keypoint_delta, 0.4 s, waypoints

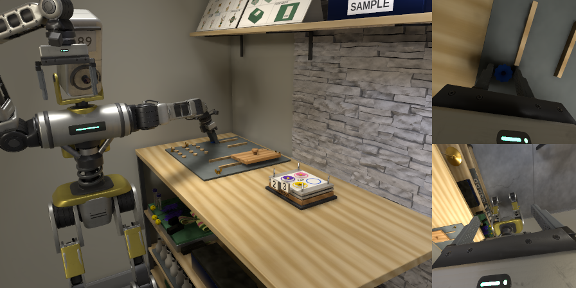R -386 120 897, 0 100 0, -89 0 -46, 110. L -31 545 1848, 31 93 18, 50 0 -86, 45. Base. Camera 571, -1 29 96, 100 4 0

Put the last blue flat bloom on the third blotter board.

R500500500 L501500500497499504501500497 B499500500
